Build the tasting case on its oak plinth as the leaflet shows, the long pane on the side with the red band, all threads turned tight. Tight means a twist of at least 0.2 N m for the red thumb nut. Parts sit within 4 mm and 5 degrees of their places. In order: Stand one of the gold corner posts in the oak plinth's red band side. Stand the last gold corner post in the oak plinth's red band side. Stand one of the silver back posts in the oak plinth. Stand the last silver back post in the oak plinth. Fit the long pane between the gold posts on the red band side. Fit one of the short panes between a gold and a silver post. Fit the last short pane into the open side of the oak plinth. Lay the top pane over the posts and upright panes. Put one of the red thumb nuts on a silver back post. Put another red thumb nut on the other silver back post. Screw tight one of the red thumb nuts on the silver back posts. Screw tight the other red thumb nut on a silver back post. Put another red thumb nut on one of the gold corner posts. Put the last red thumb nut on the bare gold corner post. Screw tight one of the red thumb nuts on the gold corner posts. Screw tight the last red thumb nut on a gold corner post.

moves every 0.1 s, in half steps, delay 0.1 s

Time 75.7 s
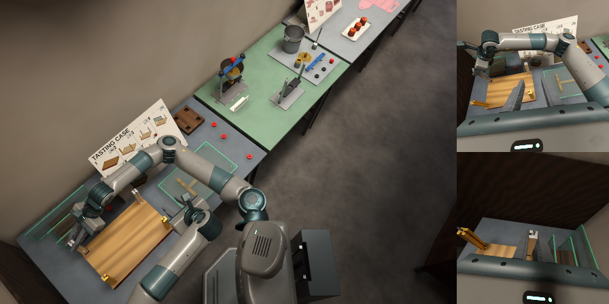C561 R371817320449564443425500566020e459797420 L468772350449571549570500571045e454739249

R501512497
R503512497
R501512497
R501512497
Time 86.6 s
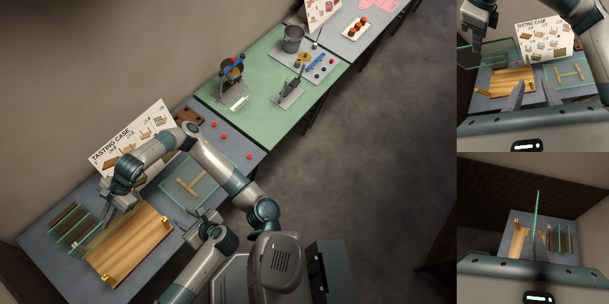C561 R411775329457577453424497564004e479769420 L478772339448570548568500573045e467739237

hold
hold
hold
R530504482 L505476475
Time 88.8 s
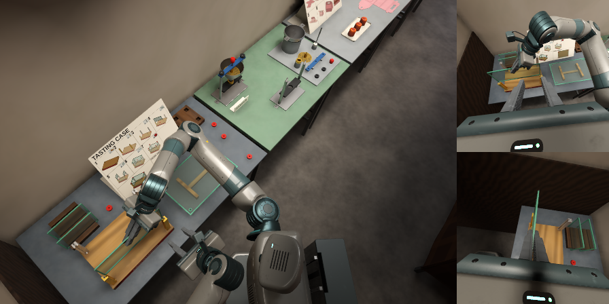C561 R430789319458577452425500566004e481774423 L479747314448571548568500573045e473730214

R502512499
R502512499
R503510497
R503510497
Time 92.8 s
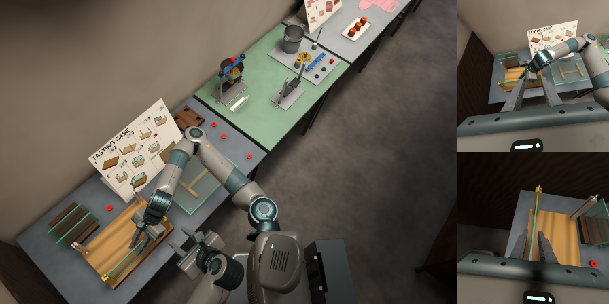C561 R430823319458577452425500566028e486793429 L479747314448571548568500573045e473730214

R468416523499500503500
R431446535497498505500
R398474543494498508500
R381492549494498508500
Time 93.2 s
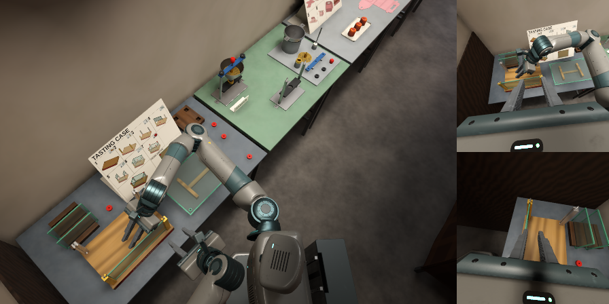C561 R423810324457576451425499566028e486787429 L479747314448571548568500573045e473730214

R376496551492498509500
R376496551493498511500e489516491
R376496551493500511500
R376498551495500510500
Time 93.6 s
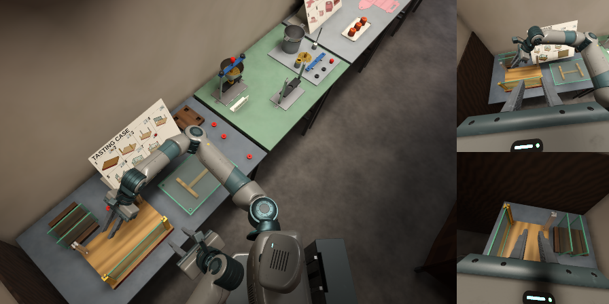C561 R402810333454571447423499564028e485790429 L478747314448571548568500573045e473730214

R376498551495500510500
R376498551495500510500
R386504543495500510500
R404510533497500509500
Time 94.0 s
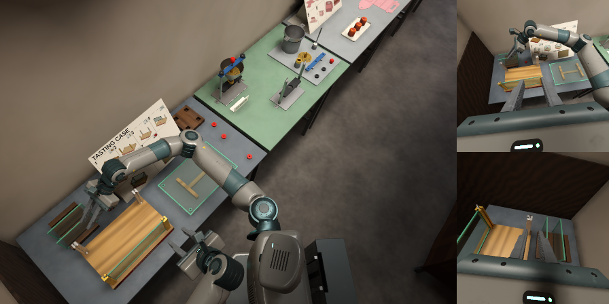C561 R381810341451567444423497564028e481792425 L478747314448571548568500573045e473729214

R428522517498500507500
R453534503
R475534493
R489524493
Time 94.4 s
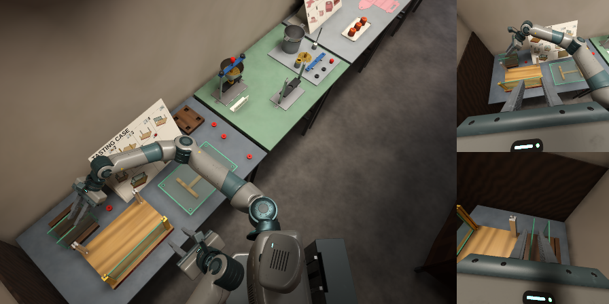C561 R368814345450565443423496563028e476795419 L479747314448571548568500573045e473729214

R496512495
R501502496
hold
hold
hold
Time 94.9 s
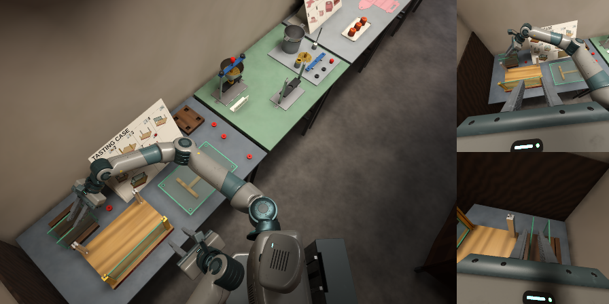C561 R367817344449565443423496564028e475797418 L479747314448571548568500573045e473729214

hold
R494524489
R488548481
R484566476
R482562478
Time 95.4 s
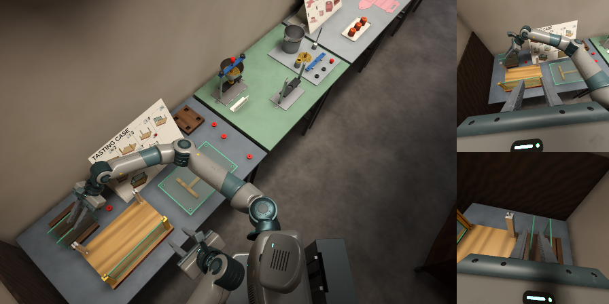C561 R366822342449565443423496564028e474799417 L479747314448571548568500573045e473729214

R486554482
R489544485
R494530487
hold
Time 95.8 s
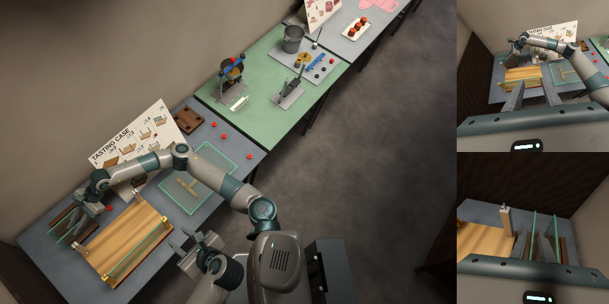C561 R363831339449565443423496564028e473803414 L479747314448571548568500573045e473729214

hold
hold
R504496499501500502472
hold
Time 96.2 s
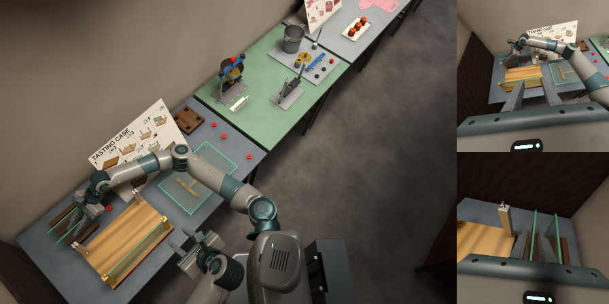C561 R363832339449565443423496564028e472805414 L479747314448571548568500573045e473729214

hold
R501498497
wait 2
R501468497500502500500
R503438497500504500500
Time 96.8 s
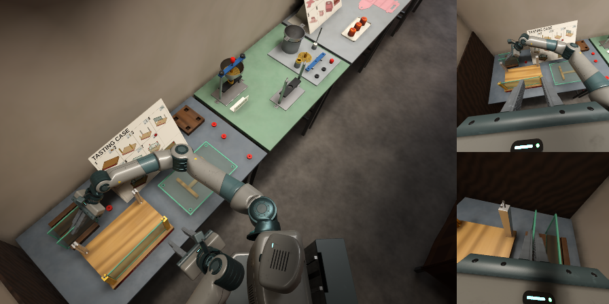C561 R363832339449564443423495564004e472805414 L479747314448571548568500573045e473729214

R506412492500516500500
R510406486500530500500e497446505
R515406481500546500500e497438503
R516404478498556501500e495434497
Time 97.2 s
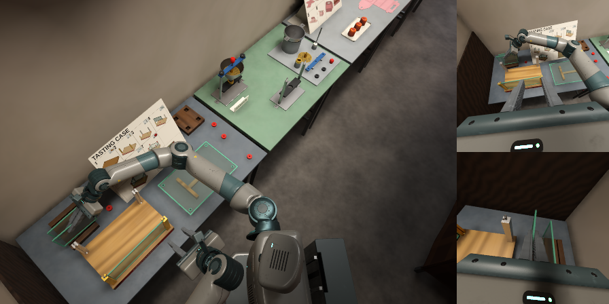C561 R363821338445565447428495570004e472798415 L478747314448571548568500573045e473729214

R517398475498560501500
R519398475497564499500
R521400474497564499500
R524402476496566499500
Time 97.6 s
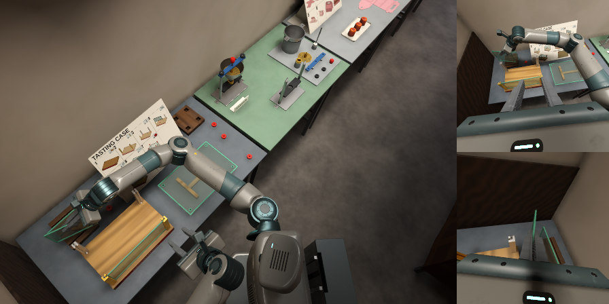C561 R365805335431564468455496589004e470787413 L479747314448571548568500573045e473730214

R525408473496566501500
R530414469498566501500
R535426464498566501500
R542436459498566501500
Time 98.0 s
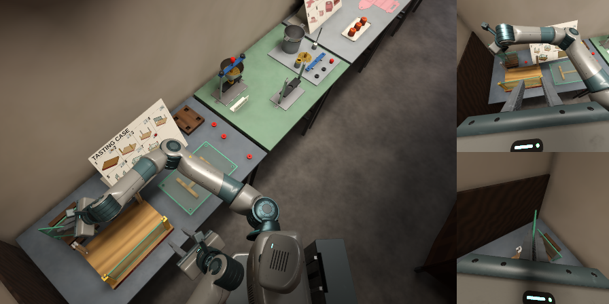C561 R369790331424564495492498600004e464775401 L479747314448571548568500573045e473730214

R547452451498566501500e464428375
R554464445498566501500e475416369
R558478437498566501500e485410362
R561490434498564501500e492416360
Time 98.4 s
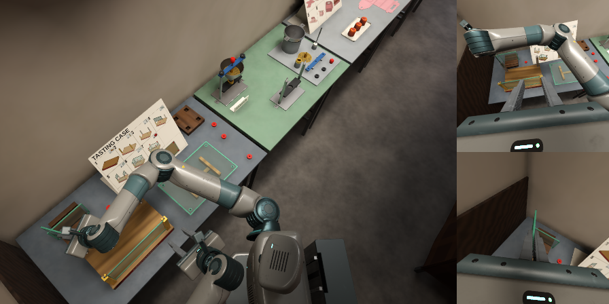C561 R376781323427564523530499595004e458762381 L478747314448571548568500573045e473730215

R556504440500556500500e498436370
R549516449500546500500e500456391
R533532466500530500500e502474428
R520538483498516501500e502484461
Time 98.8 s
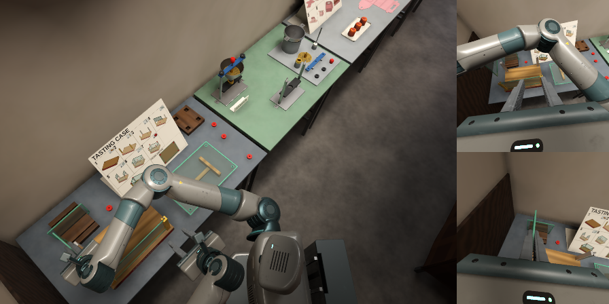C561 R385781313439564547560499580004e457750360 L479747314448571548568500573045e473730215

R509534495e504488486
R506520500e504488494
Re503492495
R504500499
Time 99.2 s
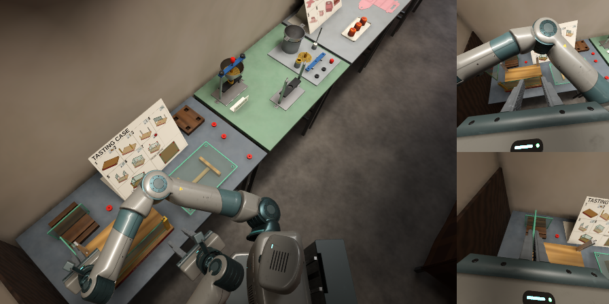C561 R387787311442564551566500575004e458747355 L478747314448571548568500573045e473730215

hold
R502498499500502500500
hold
hold
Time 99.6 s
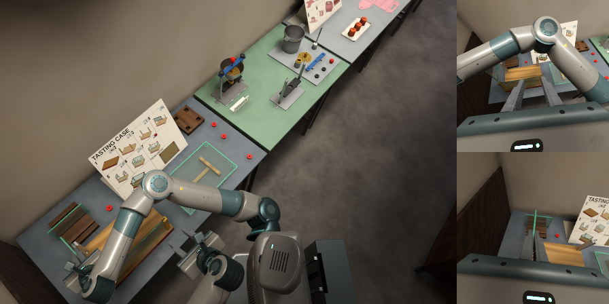C561 R387787311442564550566500575004e458746355 L479747314448571548568500573045e473730215

hold
hold
R503498501
hold
R503498503
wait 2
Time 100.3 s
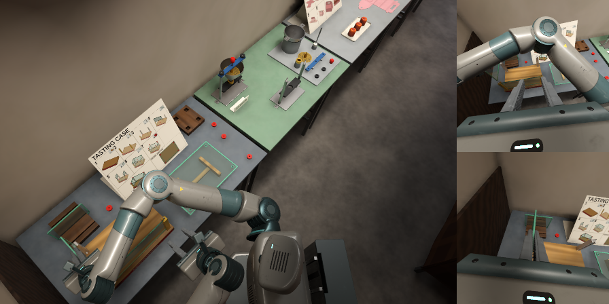C561 R387787311443564551566500575004e458746355 L479747314448571548568500573045e473730215

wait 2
R502500499
R502504499
R502510499e499500498
R502512499e501496497
